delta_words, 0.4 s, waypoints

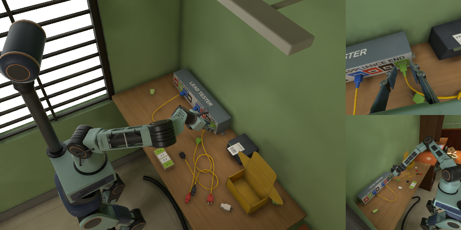R 216 1316 1033, 59 74 33, 50 -1 -87, 44. Base. Camera 1378, 1 76 64, 100 -1 0

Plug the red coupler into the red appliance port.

R left 7 up 13 near 5 cw 1 tipleft 1 B500500500
